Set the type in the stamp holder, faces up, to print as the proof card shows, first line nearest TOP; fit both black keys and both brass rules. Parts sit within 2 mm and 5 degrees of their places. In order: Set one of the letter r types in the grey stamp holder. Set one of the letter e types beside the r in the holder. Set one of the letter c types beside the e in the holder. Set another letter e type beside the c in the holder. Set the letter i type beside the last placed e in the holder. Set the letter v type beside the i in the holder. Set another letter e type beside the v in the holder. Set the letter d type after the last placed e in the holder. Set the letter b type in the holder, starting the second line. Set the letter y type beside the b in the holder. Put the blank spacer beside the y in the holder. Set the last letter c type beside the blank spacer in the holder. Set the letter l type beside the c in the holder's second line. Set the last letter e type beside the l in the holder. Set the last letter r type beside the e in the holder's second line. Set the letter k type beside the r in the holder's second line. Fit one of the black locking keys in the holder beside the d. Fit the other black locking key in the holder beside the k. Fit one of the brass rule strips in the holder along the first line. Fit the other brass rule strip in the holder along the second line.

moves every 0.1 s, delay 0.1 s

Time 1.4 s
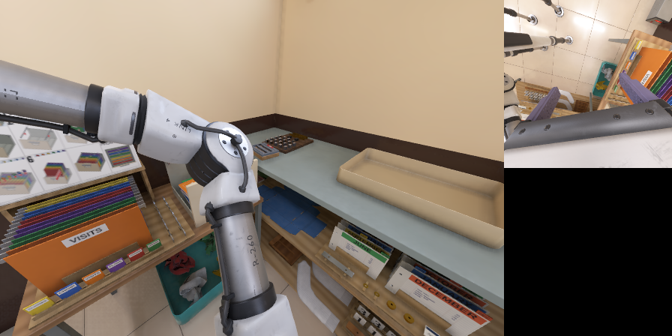C529 R417547275500600500406500534110e487530315

hold
R500498500
R500494500e500494500
R500489500e500488500
R500484500e500483501
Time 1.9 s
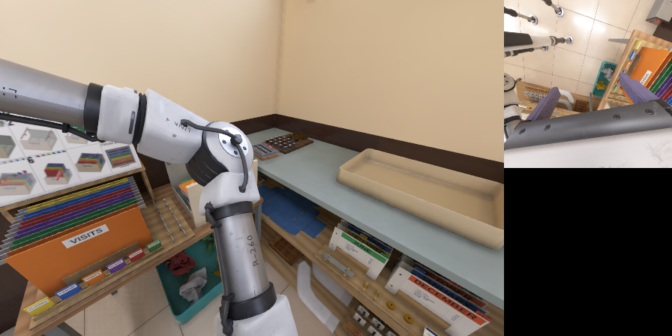C529 R417546275500600500406500534110e487530315

R500479500e500479500
R500474500e499476498
R500473499e499476498
R500476500e499478499
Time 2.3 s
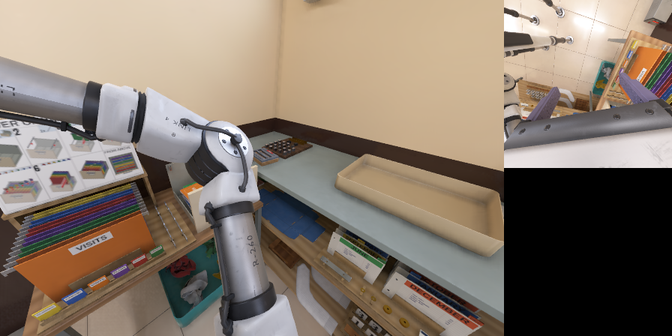C529 R417545275500600500406500534110e487529314

R500479500e500479500
R500480500e500479500
R500479500e500478500
R500478500e500478500
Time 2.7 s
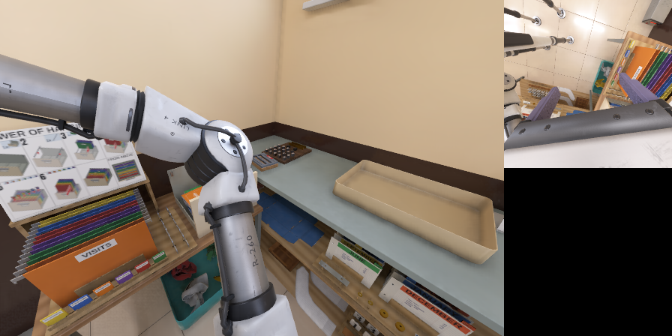C529 R417545275500600500406500534110e487530314

R500479500e500479500
R500479500e500479500
R500479500e500479500
R500479500e500479500
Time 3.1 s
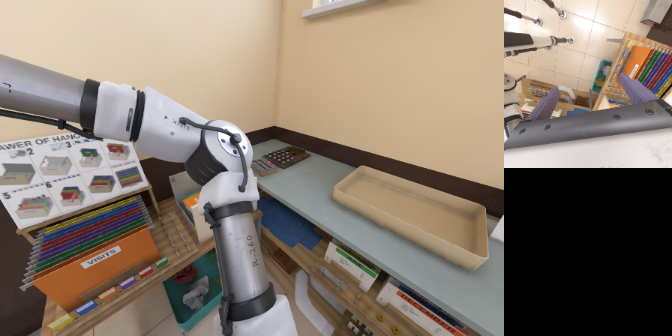C529 R417545275500600500406500534110e487530314

R500480500e500479500
R500480500e500480501
R500480500e500479501
R500478500e500478500
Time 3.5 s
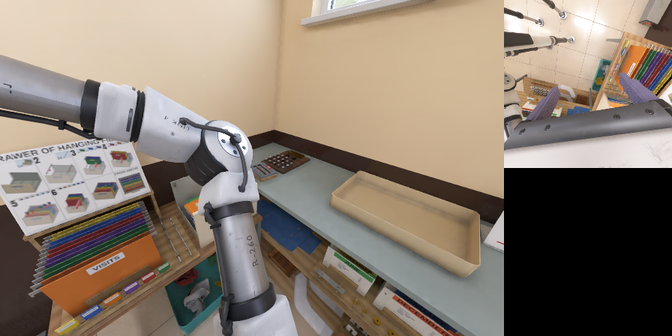C529 R417545275500600500406500534110e487530314

R500478500e500478500
R500480500e500479501
R500485500e501481502
R500490500e501487502
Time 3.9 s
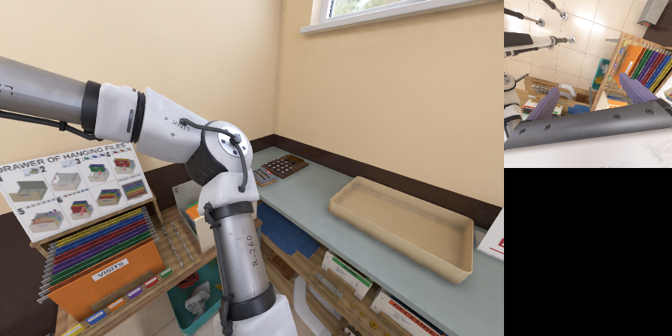C529 R417546275500600500406500534110e487529315

Re500494501
hold
hold
hold
R500499500
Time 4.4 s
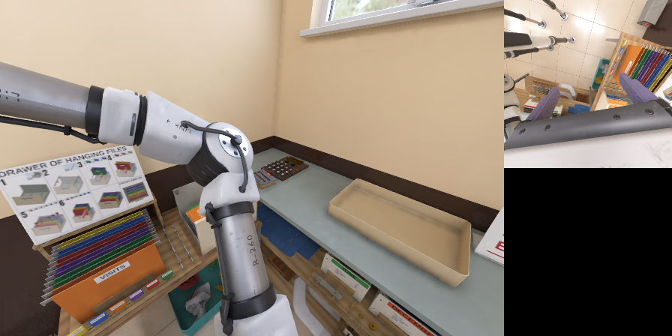C529 R417547275500600500406500534110e487530315

hold
B506501500
B517503501
B530505502
B542506503
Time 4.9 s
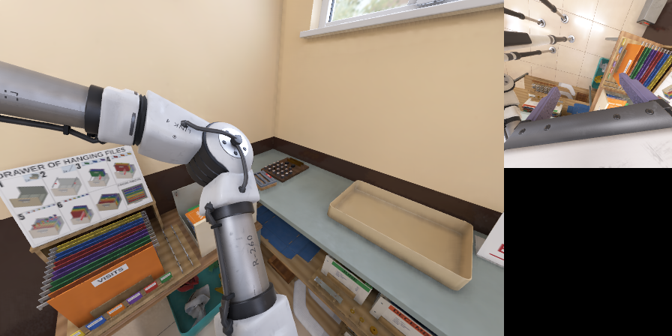C529 R417547275500600500406500534110e487530314

B552508504
B559509504
B562510504
B564510504
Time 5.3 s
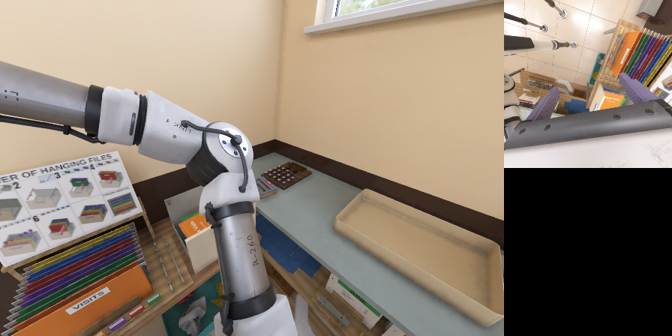C529 R417547275500600500406500534110e487530312

B562510504
B557509504
B550508503
B541506503
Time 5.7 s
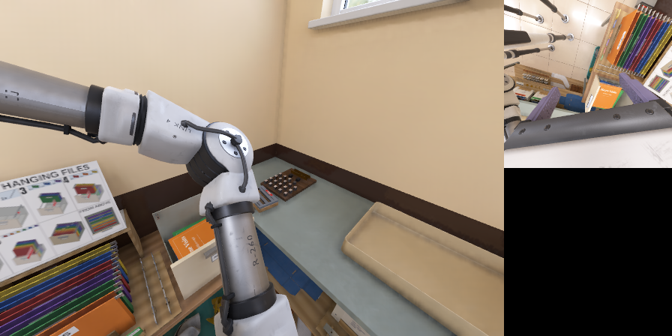C529 R417547275500600499406500534110e487530315

B529504502
B516502501
hold
B500500500
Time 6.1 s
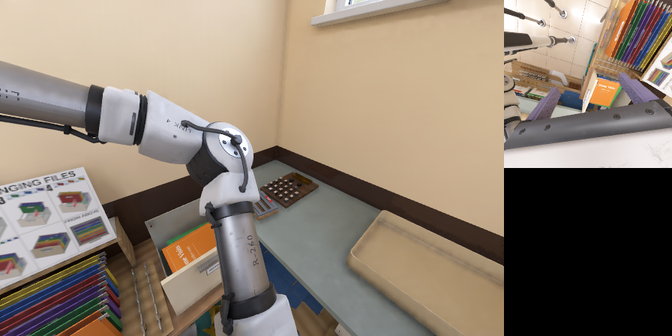C529 R417547275500600499406500534110e487530315

B501500500
B503501500
B505501500
B506501501
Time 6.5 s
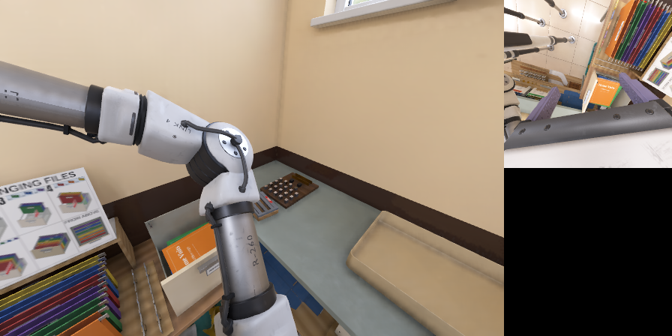C529 R417547275500600500406500534110e487530315

B506501501
B507501501
B508501500
B508501500
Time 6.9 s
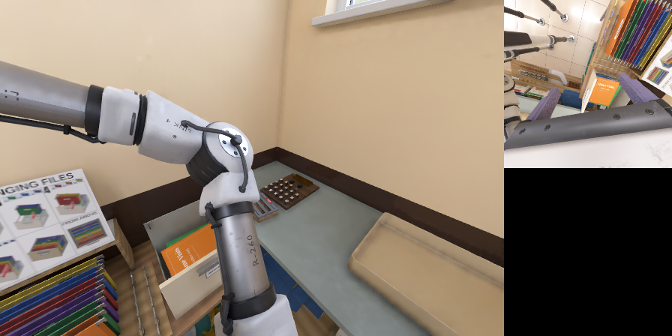C529 R417547275500600500406500534110e487530315

B509502500
B510502501
B510502501
B510501501
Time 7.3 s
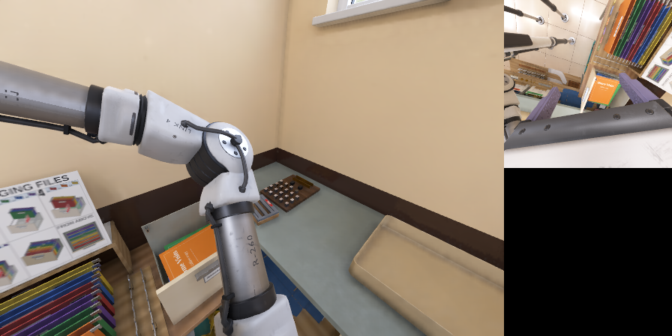C529 R417547275500600500406500534110e487530314

B510501501
B511501501
B511502500
B511502500
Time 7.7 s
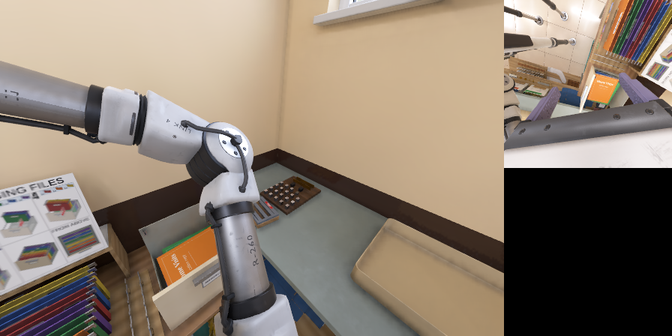C529 R417547275500600500406500534110e487530315

B511502501
B510502501
B510502501
B510501501
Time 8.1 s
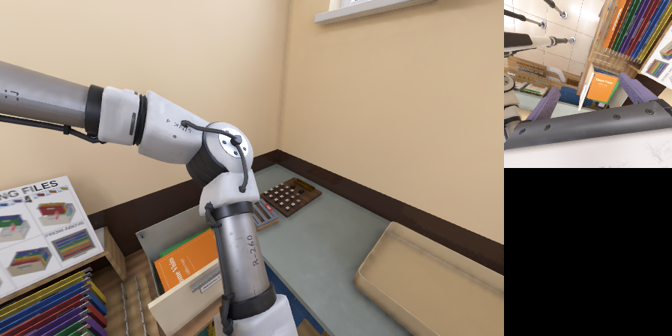C529 R417547275500600500406500534110e487530315

B509501501
B508501500
B508501500
B507501500
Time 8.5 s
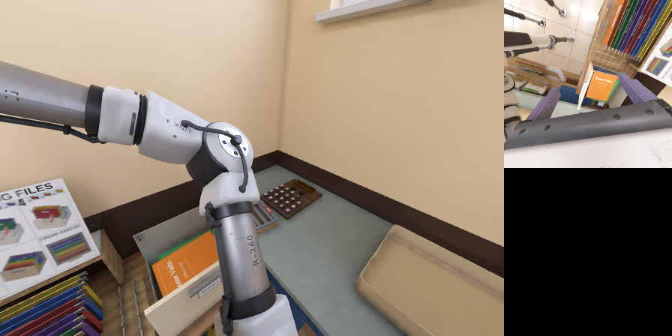C529 R417547275500600500406500534110e487530315

B506501501
B505501500
B504501500
B503501500
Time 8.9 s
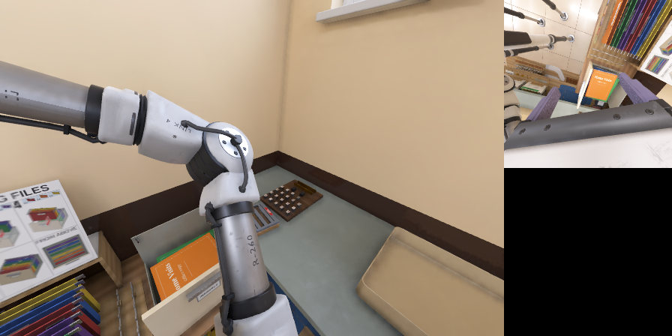C529 R417547275500600500406500534110e487530315

B502500501
hold
hold
hold
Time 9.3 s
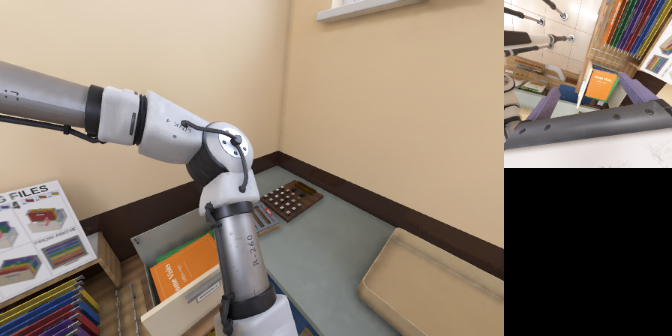C529 R417547275500600500406500534110e487530315

B501500500
B502500500
B502501500
B502501500
B502500500
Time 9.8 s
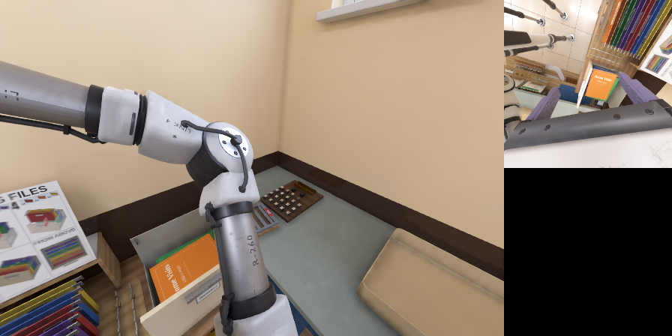C529 R417547275500600500406500534110e487530315

B503500500
hold
B503501500
B504501500
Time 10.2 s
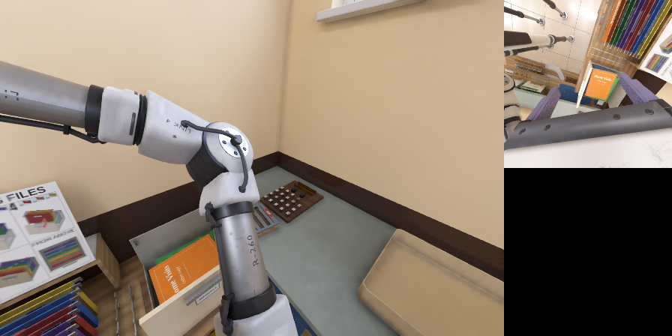C529 R417547275500600500406500534110e487530315

B504501500
B504500500
B504500501
B505501501
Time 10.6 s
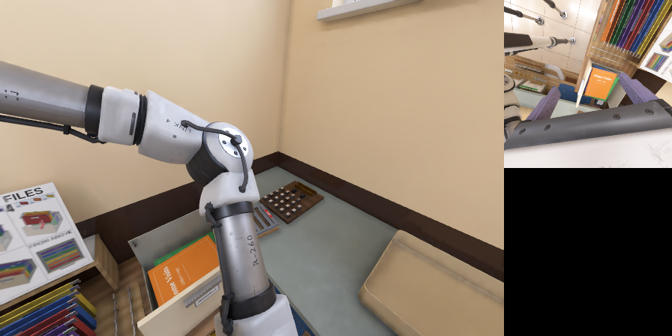C529 R417547275500600500406500534110e487530315

B505501500
B505501500
B505501500
B505501501
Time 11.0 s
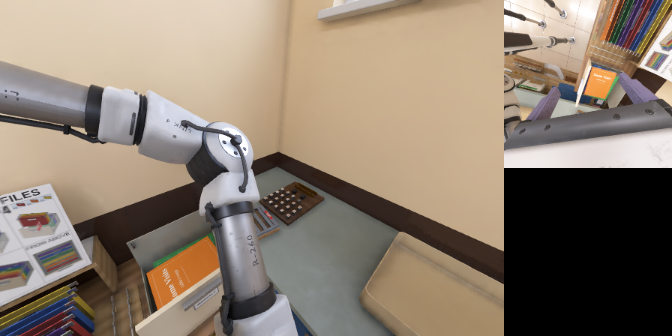C529 R417547275500600500406500534110e487530315

B505500500
B505500500
B506501500
B506501501
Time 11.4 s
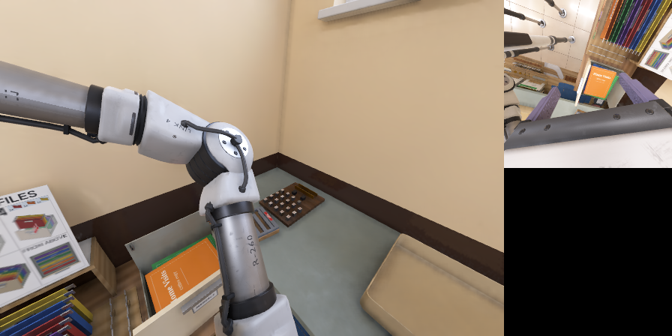C529 R417547275500600500406500534110e487530315

B506501501
B505501500
B505501500
B505501500
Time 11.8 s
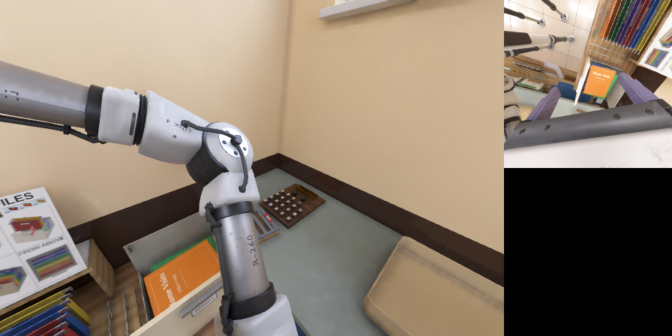C529 R417547275500600500406500534110e487530315

B505501501
B505501501
B505501500
B505501500
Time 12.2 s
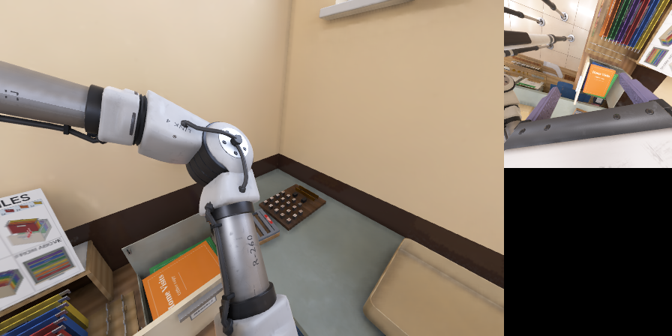C529 R417547275500600500406500534110e487530315

B505500500
B505500501
B505501500
B504501500
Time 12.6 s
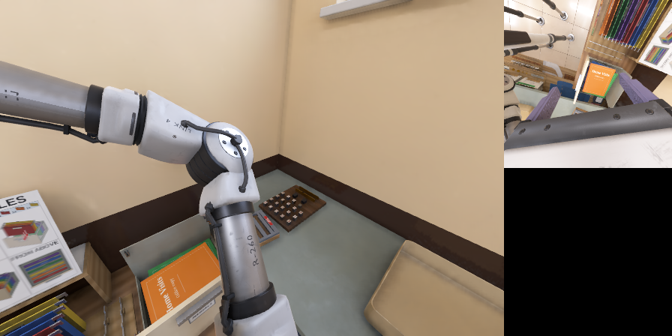C529 R417547275500600500406500534110e487530315

B504501500
B503500501
B503500500
B503500500
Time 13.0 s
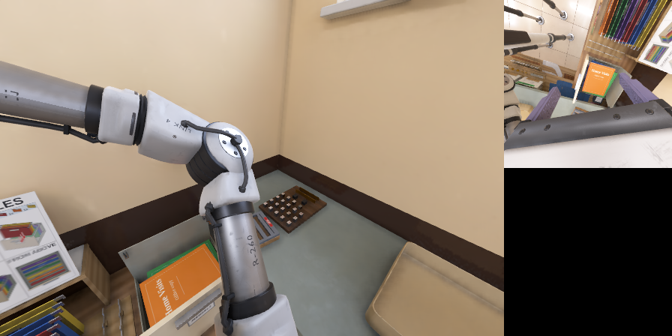C529 R417547275500600500406500534110e487530315

B503501500
hold
B502500500
hold
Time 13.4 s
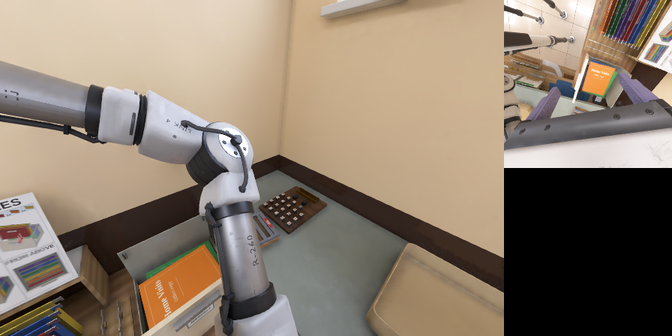C529 R417547275500600500406500534110e487530315

hold
B501500500
hold
hold
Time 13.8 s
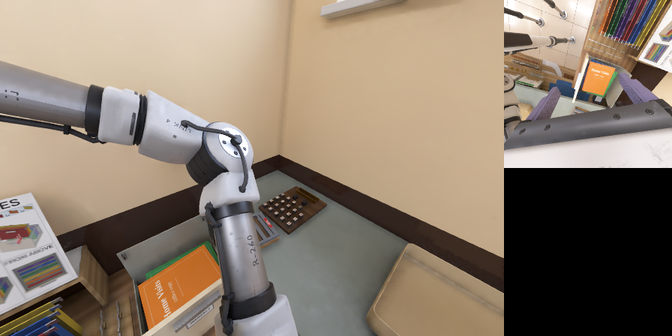C529 R417547275500600500406500534110e487530315

B501501500
B503501500
B505501501
B507501501
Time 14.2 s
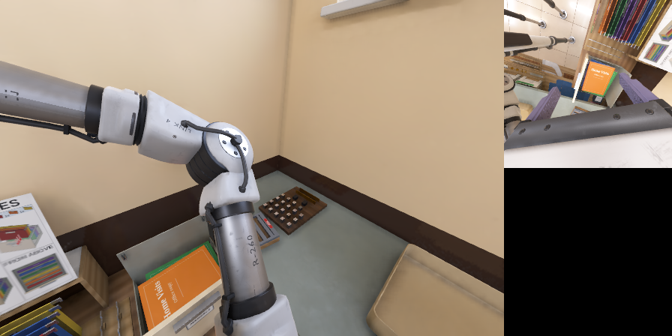C529 R417547275500600500406500534110e487530315

B508501501
B509501500
B509501500
B510502500
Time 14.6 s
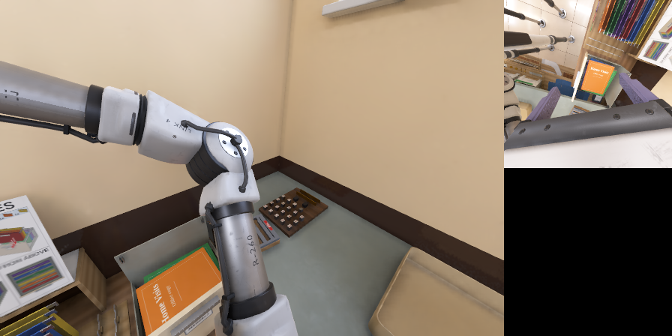C529 R417547275500600500406500534110e487530315

B510502501
B510502501
B510501501
B510501501
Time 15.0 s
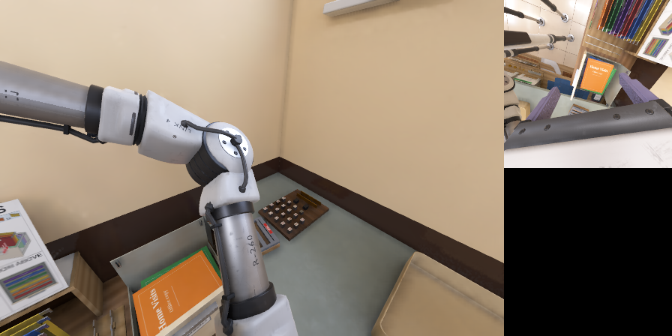C529 R417547275500600500406500534110e487530315

B509501501
B507501500
B506501500
B505501500
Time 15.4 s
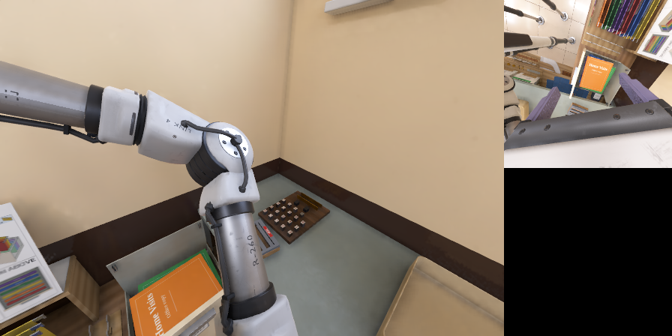C529 R417547275500600500406500534110e487530315

B504501500
hold
hold
B502500501
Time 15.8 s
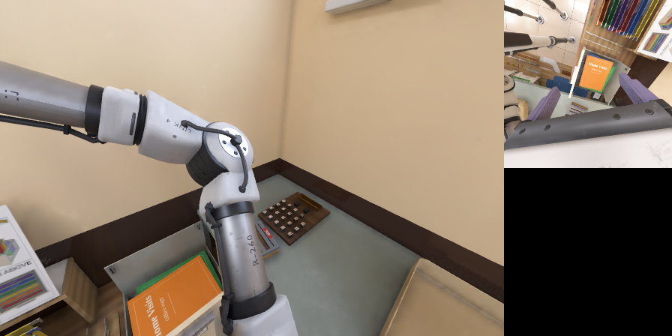C529 R417547275500600500406500534110e487530315

hold
hold
hold
hold
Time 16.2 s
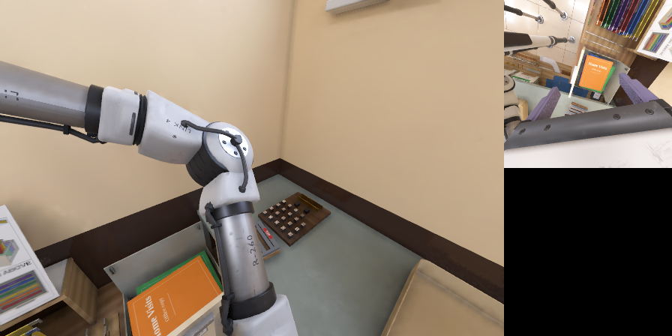C529 R417547275500600500406500534110e487530315

R508505507500502500460
R517511515500505500460
R526517523500510500460
R533521528500514500500
